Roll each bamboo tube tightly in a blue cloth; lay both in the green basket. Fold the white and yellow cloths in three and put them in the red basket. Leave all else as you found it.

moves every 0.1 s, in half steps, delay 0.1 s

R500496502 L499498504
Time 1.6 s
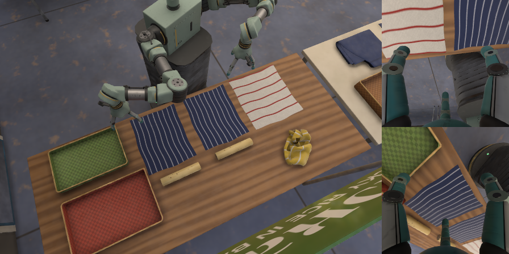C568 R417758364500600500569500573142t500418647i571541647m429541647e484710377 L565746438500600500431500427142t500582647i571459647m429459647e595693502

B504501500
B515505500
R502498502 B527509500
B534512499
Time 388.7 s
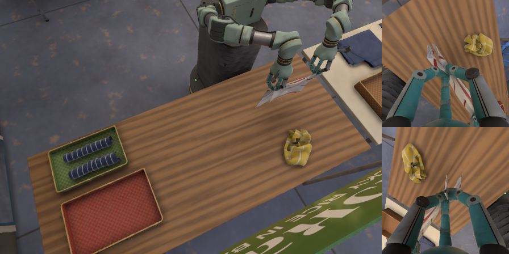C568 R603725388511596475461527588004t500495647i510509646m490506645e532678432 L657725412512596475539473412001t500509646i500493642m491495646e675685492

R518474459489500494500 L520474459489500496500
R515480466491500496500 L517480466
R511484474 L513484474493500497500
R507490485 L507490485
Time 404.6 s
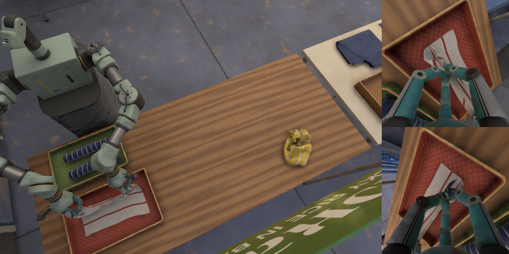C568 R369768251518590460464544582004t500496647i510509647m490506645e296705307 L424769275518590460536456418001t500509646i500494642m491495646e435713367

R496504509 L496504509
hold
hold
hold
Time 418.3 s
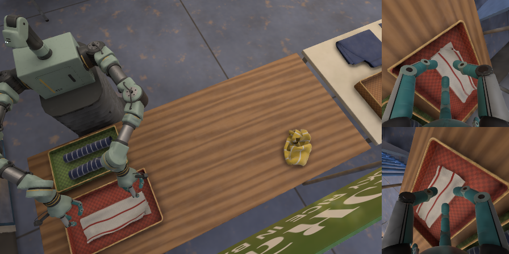C568 R371765245519588457464547581036t500474647i523513647m477513647e300705309 L437765275520588457536453419036t500526646i523487647m477487646e439712370

B500530500
B500535500
B500540501
B500545501
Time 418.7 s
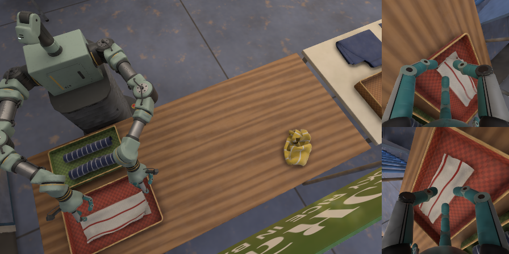C568 R383765251519588457464547581036t500474647i523513647m477513647e310705313 L449765280520588457536453419036t500526646i523487647m477487646e450712374

B500549501
B500553500
B500557500
B500561500
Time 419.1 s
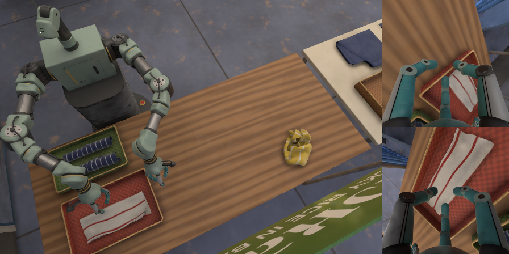C568 R402765259519588457464547580036t500474647i523513647m477513647e328705321 L467765288520588457536453420036t500526646i523487647m477487646e467712382

B500564501
B499567501
B499570501
B500573500
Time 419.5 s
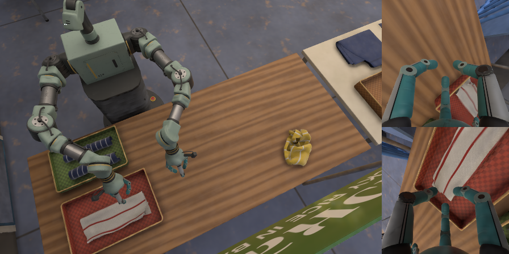C568 R422765268519588457464547580036t500474647i523513647m477513647e351705331 L488765297520588457536453420036t500526646i523487647m477487646e490712392

B500575500
B500577500
B500579501
B500581501
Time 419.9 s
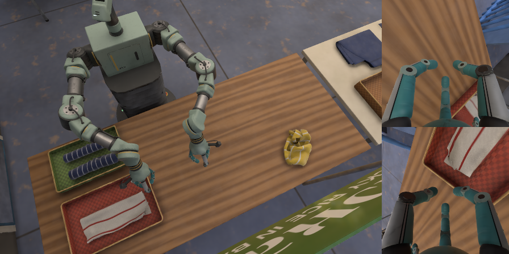C568 R453765282519588457464547580036t500474647i523513647m477513647e378705343 L518765311520588457536453420036t500526646i523487647m477487646e517712405

B500581501
B500582501
B500582501
B499583500
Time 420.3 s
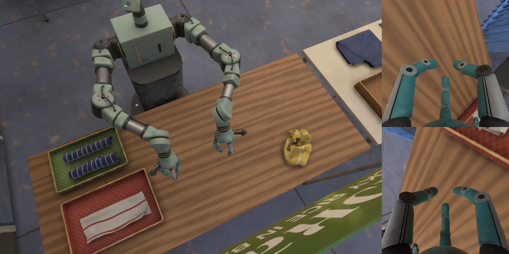C568 R483765295519588457464547580036t500474647i523513647m477513647e408705356 L548765325520588457536453420036t500526646i523487647m477487646e547712418

B499582500
B500582500
B500580501
B500579501
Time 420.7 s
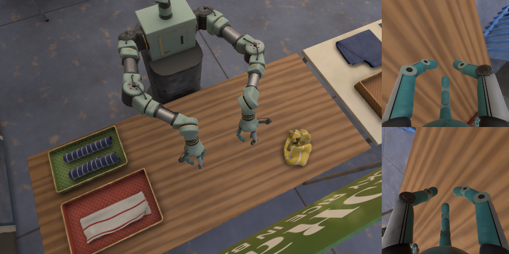C568 R513764309519588457464547580036t500474647i523513647m477513647e437705370 L578765338520588457536452420036t500526646i523487647m477487646e576712432

B500577501
B500576500
B500573500
B499571501
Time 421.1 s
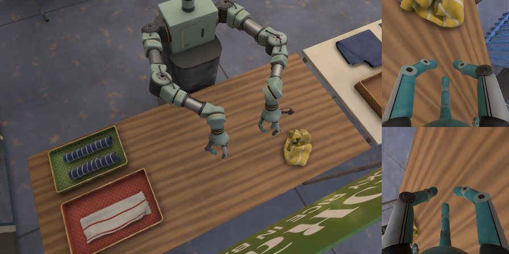C568 R541765321519588457463547580036t500474647i523513647m477513647e466705383 L606765351520588457536453420036t500526646i523487647m477487646e605712445

B500568501
B500565501
B500561500
B500557500
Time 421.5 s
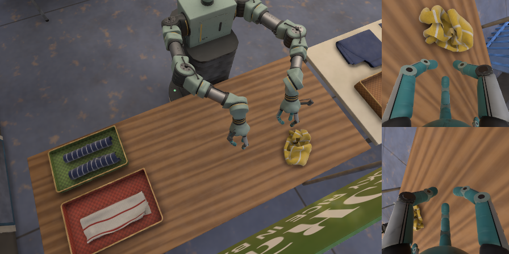C568 R566765333519588457463547580036t500474647i523513647m477513647e491705394 L631765363520588457537453420036t500526646i523487647m477487646e630712456

B500553500
B500549501
B499545501
B500541500
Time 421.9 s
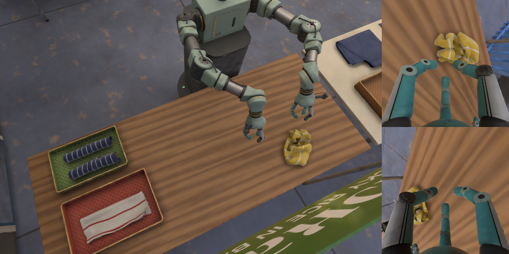C568 R585765341519588457463547580036t500474647i523513647m477513647e511705403 L650765371520588457537453420036t500526646i523487647m477487646e649712465

B500536500
B500531500
B500525500
B500520500
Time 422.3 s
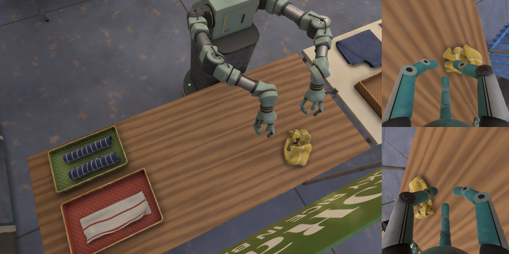C568 R597765347519588457463547580036t500474647i523513647m477513647e524705409 L662765377520588457537453420036t500526646i523487647m477487646e663712472

B500515500
B500510500
B500505500
hold
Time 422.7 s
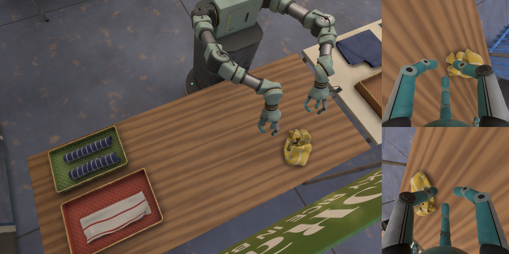C568 R603765349519588457463547580036t500474647i523513647m477513647e530705412 L668765379520588457537453420036t500526646i523487647m477487646e669712474

hold
L494502497498502500500t500502500i502499500m498499500
L492510490494506499500
L489518482492510499500m499499500
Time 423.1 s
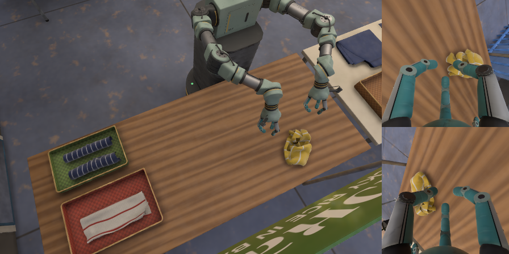C568 R602765349519588457463547580036t500474647i523513647m477513647e531705412 L667765379520588457536452420038t500527646i523486647m477487646e669712475

L488524475491514496500
L487530471489516496500
L486536469487518495500
L486538469485518495500
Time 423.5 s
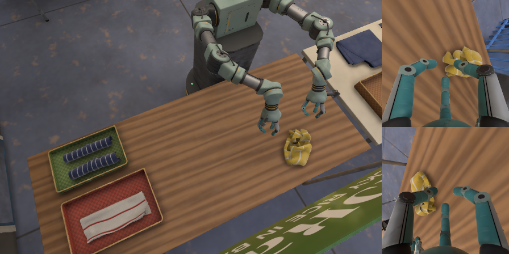C568 R602765349519588457463547580036t500474647i523513647m477513647e531705412 L666768375519586452531449420040t500528646i524486647m476486646e669716474

L487540471485518495500
L489540471485518495500
L493542474484518497500
L494542477486518497500
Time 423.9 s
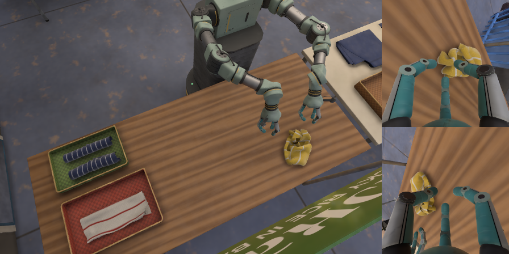C568 R602765349519588457463547580036t500474647i523513647m477513647e531705412 L664775370516581444522442422040t500528646i524486647m476486646e668723473

L496544477488516498500
L498546479
L497546481
L499548482
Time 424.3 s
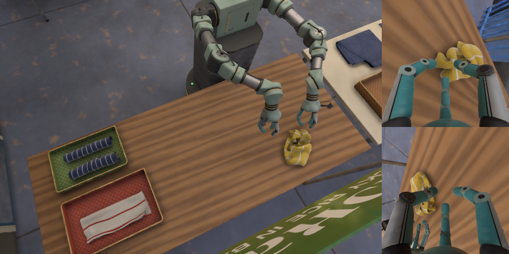C568 R602765349519588457463547580036t500474647i523513647m477513647e531705412 L663782366512577438514437424040t500528646i524486647m476486646e668730472

L501548484498500500500
L501544484
L500540488
L500530490
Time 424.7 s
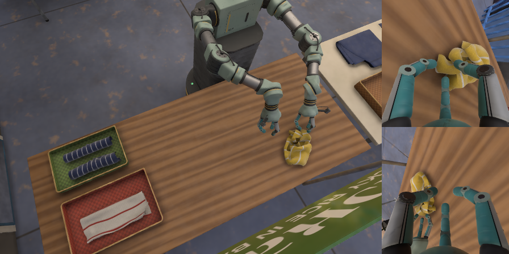C568 R602765349519588457463547580036t500474647i523513647m477513647e531705412 L664791362511577437514436424040t500528646i524486647m476486646e663735470

L499524494
hold
L498504500
hold
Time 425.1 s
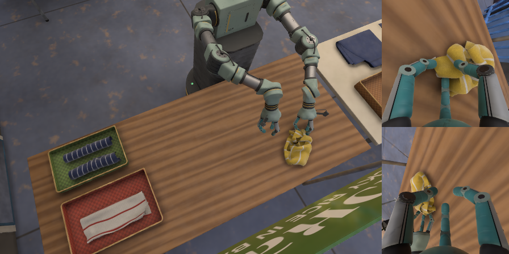C568 R602765349519588457463547580036t500474647i523513647m477513647e531705412 L664795360511577437514436424040t500528646i524486647m476486646e660738468

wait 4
L499498506
hold
hold
hold
Lt500496500i496502500m504502500
hold
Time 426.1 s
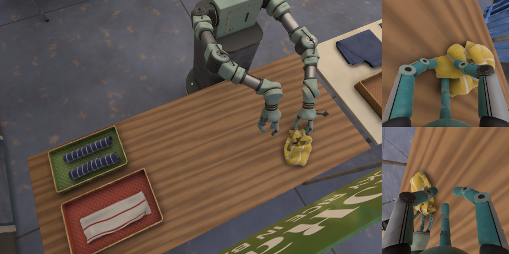C568 R602765349519588457463547580036t500474647i523513647m477513647e531705412 L664795360511577437514436424039t500528646i524487646m476486646e659739468

Lt500496500i496502500m504502500
Lt500496500i496502500m504502500
Lt500496500i496502500m504502500
Lt500496500i496502500m504503500
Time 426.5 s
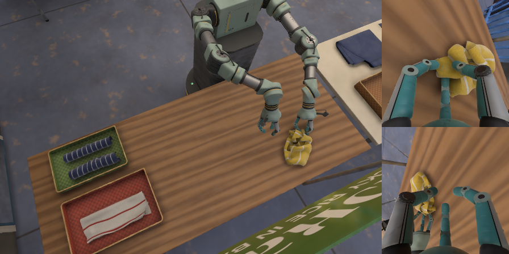C568 R602765349519588457463547580036t500474647i523513647m477513647e531705412 L664795360511577437514436424029t500523646i520489646m480488646e659739468

Lt500496500i496502500m504503500
Lt500496500i496502500m504503500
Lt500496500i496502500m504502500
Lt500496500i496502500m504502500
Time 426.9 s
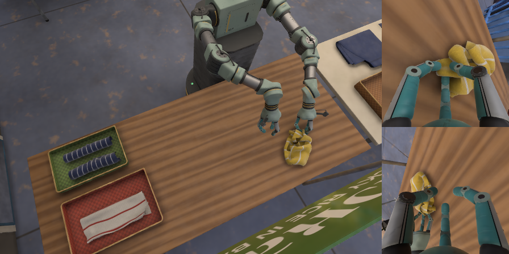C568 R602765349519588457463547580036t500474647i523513647m477513647e531705412 L664795360511577437514436424020t500518646i516491646m484491647e659739468

Lt500496500i496502500m504502500
Lt500496500i496502500m505503500
Lt500496500i495502500m505503500
Lt500496500i495503500m505503500
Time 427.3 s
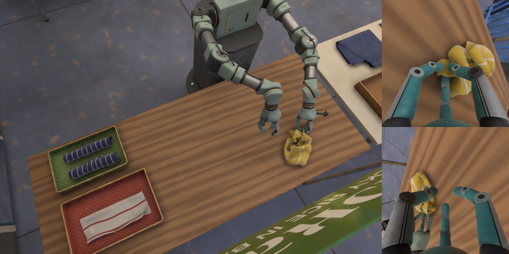C568 R602765349519588457463547580036t500474647i523513647m477513647e531705412 L664795360511577437514436424009t500513646i512494647m489494647e659739468

Lt500496500i495503499m505503499
Lt500495500i494503499m506503499
Lt500494500i494503499m507504499
Lt500493499i493503499m503501498
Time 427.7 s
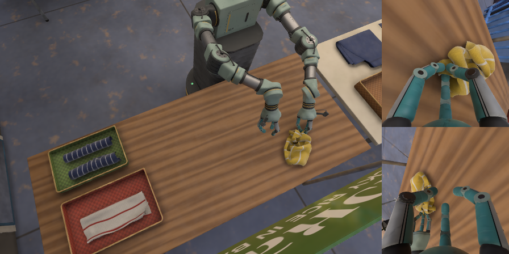C568 R602765349519588457463547580036t500474647i523513647m477513647e531705412 L664795360511577437514436424003t500510647i509496648m491495648e659739468

Lt500496498i495502498m505503497
Lt500489494i487507492m515508491
Lt500484491i480511486m523514486
Lt500479488i475514481m528516480
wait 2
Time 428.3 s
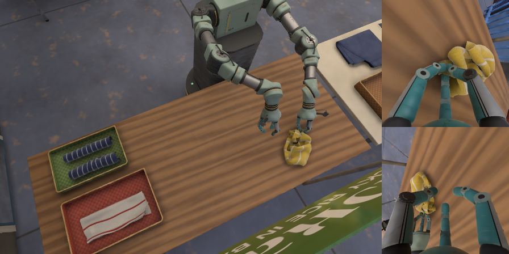C568 R602765349519588457463547580036t500474647i523513647m477513647e531705412 L664795360511577437514436424000t500508648i507499648m492495649e659739468

hold
Li475510482
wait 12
L499490508
L498482512
L497472516
L494466519
L494462521
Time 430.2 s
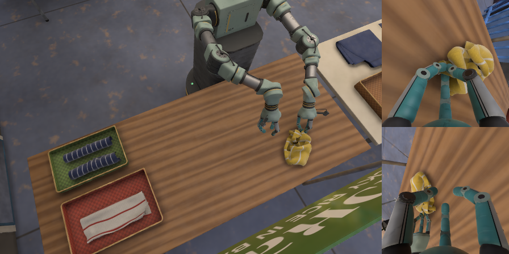C568 R602765349519588457463547580036t500474647i523513647m477513647e531705412 L664794361511577437514436424000t500508648i507500647m492495648e661738468

L495460526502500500500
L495460528506498501500
L495460528508496501500
L494462529512496502500
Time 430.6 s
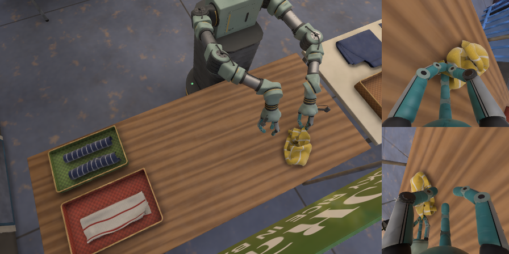C568 R602765349519588457463547580036t500474647i523513647m477513647e530705412 L663788364511577437514436424000t500508648i507500647m492495648e665734471

L494464531512496502500
L493464535512496502500
L495466538512496502500
L493466537512496502500
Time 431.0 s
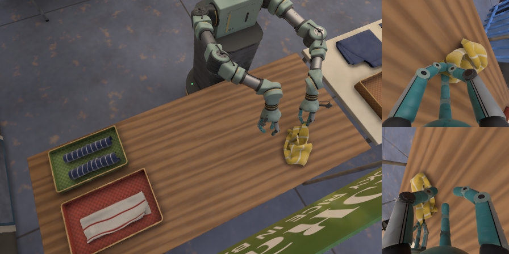C568 R602765349519588457463547580036t500474647i523513647m477513647e531705412 L663783368512581442516441421000t500508648i507500647m492495648e668728472

L493468539512496502500
L493470537512494502500
L495474536510496502500
L494478529508496501500
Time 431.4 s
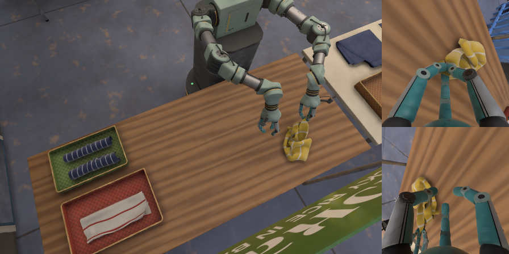C568 R602765349519588457463547580036t500474647i523513647m477513647e531705412 L662778374512584448519446418000t500508648i507500647m492495648e670723474

L496484524506498501500
L497490518
hold
L499496506
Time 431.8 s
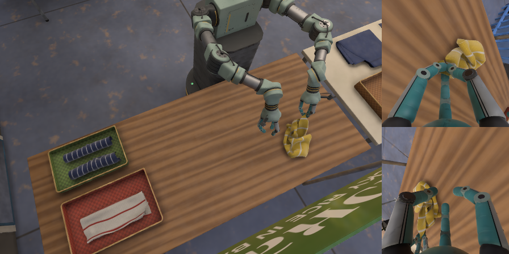C568 R602765349519588457463547580036t500474647i523513647m477513647e531705412 L661776378513586451521449416000t500508648i507500647m492495648e671720475

hold
hold
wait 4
L497486504
L497474506502498500500
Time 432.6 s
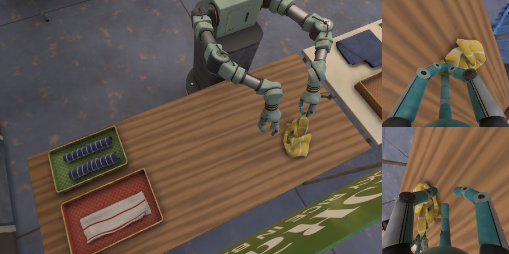C568 R602765349519588457463547580036t500474647i523513647m477513647e531705412 L661776378513586451521450416000t500508648i507500647m492495648e672720476

L494456509502496502500
L493446513
L491434517502496502500
L490430519504496501500
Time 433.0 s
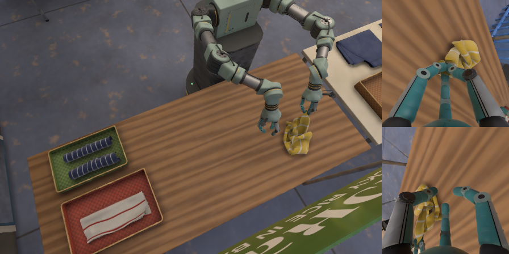C568 R602765349519588457463547580036t500474647i523513647m477513647e531705412 L661770379513587452522451416000t500508648i507500647m492495648e672717476

L490426519504494501500
L488426518504494501500
L488426520504494501500
L488426520504496501500
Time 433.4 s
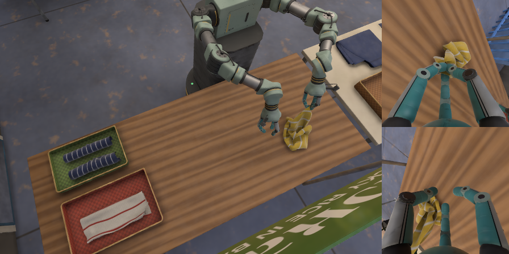C568 R602765349519588457463547580036t500474647i523513647m477513647e531705412 L660760381513588454525452416000t500508648i507500647m492495648e671710477

L490426522504496501500
L490426522504496503500
L488426522504496503500
L488428522504496503500
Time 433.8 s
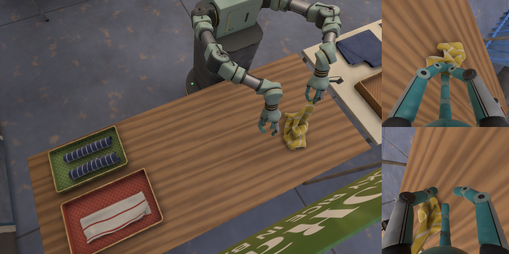C568 R602765349519588457463547580036t500474647i523513647m477513647e531705412 L658749384514589456527454415000t500508648i507500647m492495648e670702478

L487428524502496500500
L487428524502496500500
L487428526502496500500
L487428526502496500500
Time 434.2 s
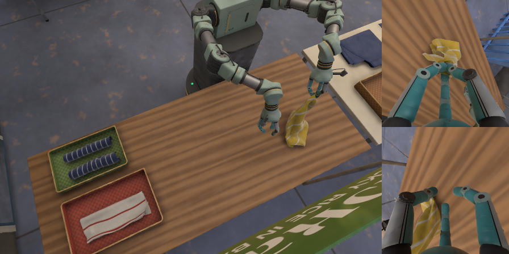C568 R602765349519588457463547580036t500474647i523513647m477513647e531705412 L656737388514590458529455415000t500508648i507500647m492495648e669695480

L485428526500496500500
L485428526500496500500
L485430528502496500500
L485428528502496500500
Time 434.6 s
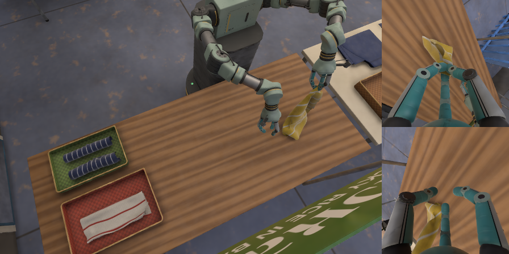C568 R602765349519588457463547580036t500474647i523513647m477513647e531705412 L654728391515590458531456416000t500508648i507500647m492495648e667688482

L485430528502496500500
L482430529502496500500
L484430530
L484430530500496500500
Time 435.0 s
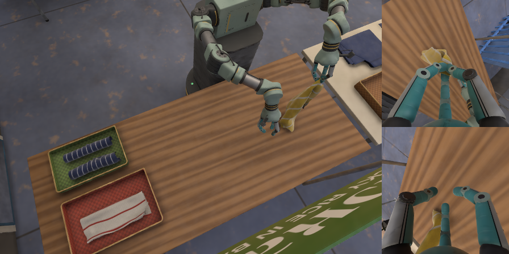C568 R602765349519588457463547580036t500474647i523513647m477513647e531705412 L652717395516590460533457416000t500508648i507500647m492495648e665681484

L484430530500496500500
L482430531500496500500
L482430531502496500500
L481432533502496500500
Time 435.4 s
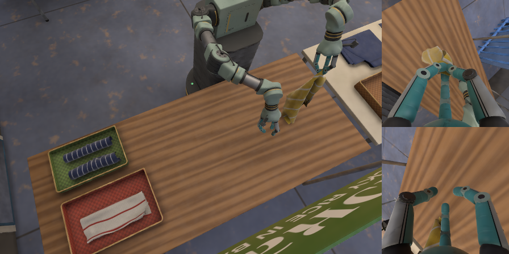C568 R602765349519588457463547580036t500474647i523513647m477513647e531705412 L649705400516590460535457417000t500508648i507500647m492495648e662675487

L484436532502496500500
L485442528
L487454524
L490464519500498500500
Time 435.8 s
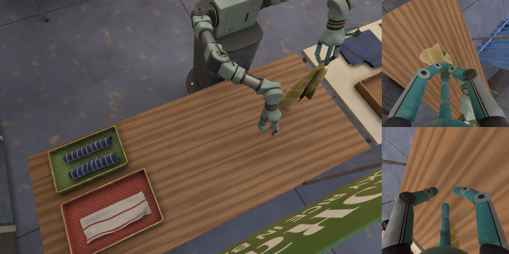C568 R602765349519588457463547580036t500474647i523513647m477513647e531705412 L647697404517591461537458417000t500508648i507500647m492495648e658669490

L493476513
hold
hold
hold
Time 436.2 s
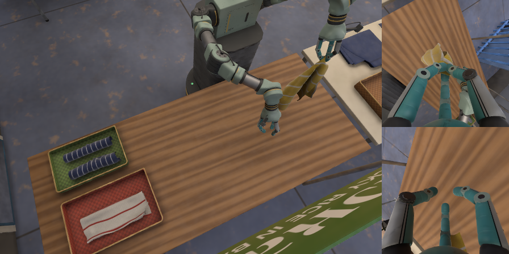C568 R602765349519588457463547580036t500474647i523513647m477513647e531705412 L646692406517591461537458417000t500508648i507500647m492495648e656666491

hold
hold
hold
hold
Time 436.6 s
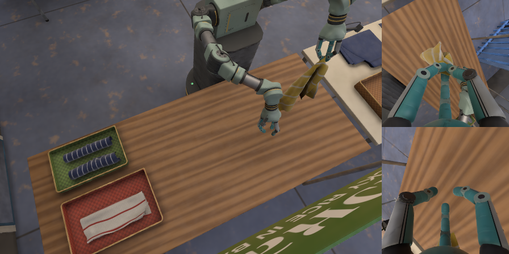C568 R602765349519588457463547580036t500474647i523513647m477513647e531705412 L646692406517591462537458417000t500508648i507500647m492495648e656666491

hold
hold
hold
hold
